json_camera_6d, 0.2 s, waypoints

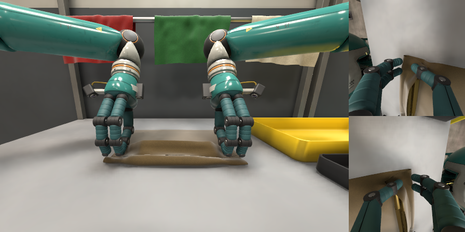R 105 59 236, -1 96 -27, -1 -27 -96, 17, tips 0 -17 146, 12 17 147, -12 17 146. L -109 59 238, 0 96 -27, 1 27 96, 17, tips 0 18 145, 12 -17 146, -12 -17 146. Base. Head 0 13. Camera 135, 0 -98 -22
{"right": {"position": [0.105, 0.059, 0.236], "rotation": [1.000, 0.003, -0.007, -0.006, -0.269, -0.963], "gripper": 0.017, "thumb": [0.000, -0.017, 0.146], "index": [0.012, 0.017, 0.147], "middle": [-0.012, 0.017, 0.146]}, "left": {"position": [-0.109, 0.059, 0.238], "rotation": [-1.000, 0.005, 0.011, 0.012, 0.266, 0.964], "gripper": 0.017, "thumb": [0.000, 0.018, 0.145], "index": [0.012, -0.017, 0.146], "middle": [-0.012, -0.017, 0.146]}, "base": [0.000, 0.000, 0.000], "head": [0.001, 0.219]}

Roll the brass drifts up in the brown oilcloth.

{"right": {"position": [0.107, 0.055, 0.255], "rotation": [1.000, 0.003, -0.007, -0.006, -0.268, -0.963], "gripper": 0.019, "thumb": [0.000, -0.018, 0.146], "index": [0.012, 0.017, 0.147], "middle": [-0.012, 0.017, 0.147]}, "left": {"position": [-0.111, 0.057, 0.256], "rotation": [-1.000, 0.005, 0.010, 0.011, 0.266, 0.964], "gripper": 0.020, "thumb": [0.000, 0.020, 0.146], "index": [0.012, -0.018, 0.147], "middle": [-0.012, -0.017, 0.146]}, "base": [0.000, 0.000, -0.001], "head": [0.001, 0.221]}
